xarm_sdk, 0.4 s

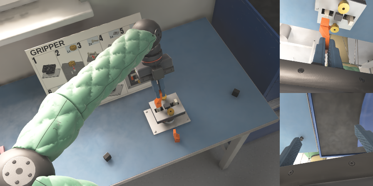R 774 -356 364, 0 0 -100, 0 -100 0, 110. L 669 169 185, -44 6 -90, -14 -99 0, 7. Camera 258 396 969, 49 -19 -85, -48 -87 -8
right.set_servo_cartesian([773.9, -355.6, 363.6, 180.0, 0.1, -0.1])
right.set_gripper_position(850)
left.set_servo_cartesian([669.1, 168.6, 184.8, 179.9, 26.3, -8.3])
left.set_gripper_position(53)

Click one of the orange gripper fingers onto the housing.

right.set_servo_cartesian([773.6, -355.6, 363.8, 179.9, 0.1, -0.1])
left.set_servo_cartesian([667.9, 167.7, 170.9, 180.0, 25.9, -8.2])
left.set_gripper_position(0)
